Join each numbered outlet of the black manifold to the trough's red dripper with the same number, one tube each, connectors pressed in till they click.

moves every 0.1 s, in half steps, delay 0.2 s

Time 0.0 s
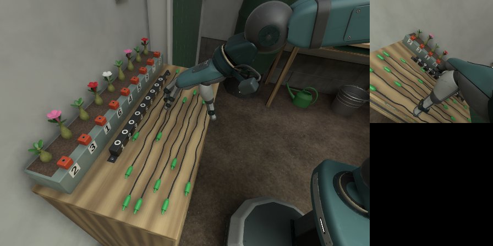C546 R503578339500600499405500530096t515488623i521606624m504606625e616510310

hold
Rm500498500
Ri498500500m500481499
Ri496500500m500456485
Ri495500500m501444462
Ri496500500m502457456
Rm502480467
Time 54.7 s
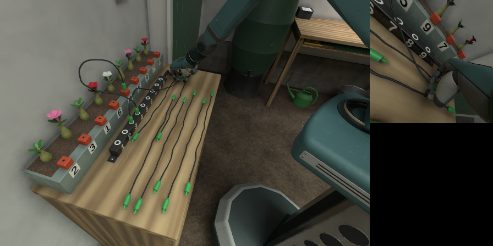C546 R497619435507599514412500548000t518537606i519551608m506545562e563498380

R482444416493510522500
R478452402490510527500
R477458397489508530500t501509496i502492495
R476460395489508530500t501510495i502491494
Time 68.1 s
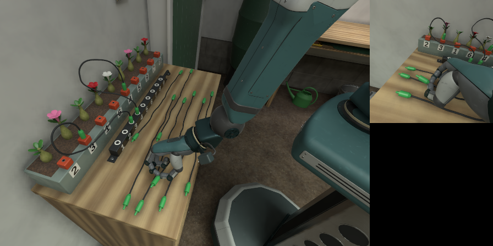C546 R484613314477589460408493539000t518538606i519552607m507544564e558487330

R490464533551466523500t501508496i501493496
R488468534551468523500t501509496i501492496
R488472536553470524500t501510495i502491495
R490476535555472524500t501512494i502489494
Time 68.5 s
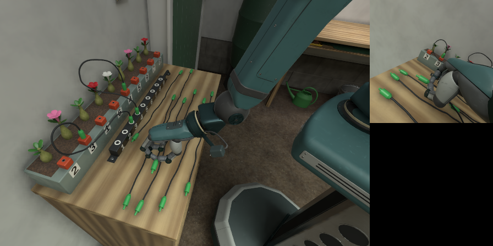C546 R482604322468594485405470510000t518538606i519552607m507545563e561483333

R490480535555474522500t501513492i501488492
R492482535557476521500t502514492i503487492
R492486535559478521500i503487492
R490488535559480521500
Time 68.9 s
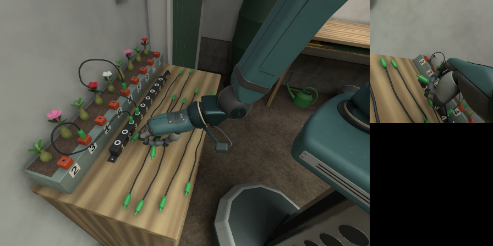C546 R479599330453587513413457477000t518538606i519551607m507545563e561483335

R490492535561482520500t502513493i503489493
R490494535561484520500t501510495i502492495
R488496536561486520500t501507497i501494497
R482498537562488518500
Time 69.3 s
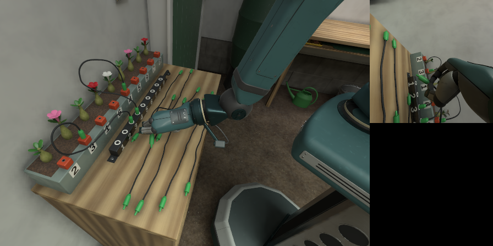C546 R476596338437567539425461447000t518538606i519550607m507545562e558486336

R461500536562492518500
R439504536560494518500t501508496
R425514531549496515500
R426524524535498508500t501509495i502492495
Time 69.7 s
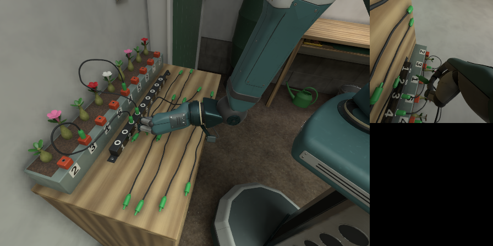C546 R470594346426536557434480428000t518538607i519551608m507545562e550494338

R440532517519500504500t501511494i502491494
R461532509t501512493i502490493
R481522505t502514492i503489492
Rt501512493i502489493
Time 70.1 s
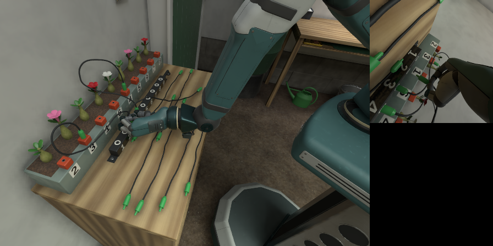C546 R456599351424518563435492424000t518538607i519551608m507545562e542505340

Rt501508496i501493496
Ri501494496
hold
hold
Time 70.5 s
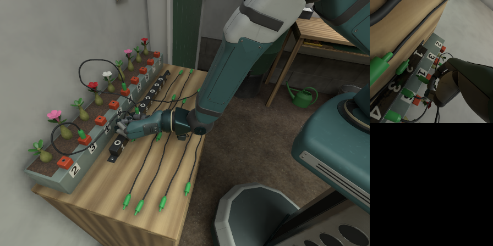C546 R454601352424518563435492424000t518538607i520551608m507545562e542506340

hold
hold
hold
hold
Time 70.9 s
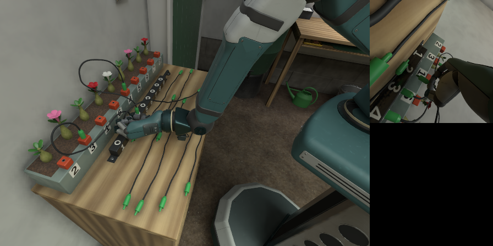C546 R454601351424519563435492424000t518538607i519551608m507545562e542506340

R500500500
hold
hold
hold
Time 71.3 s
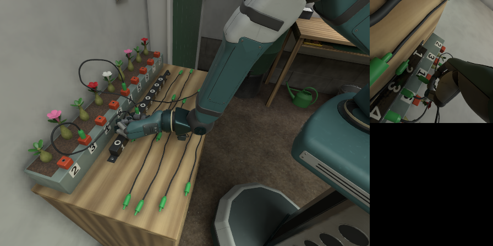C546 R454601351424519563435492424000t518538607i519551608m507545562e542506340

hold
hold
hold
hold
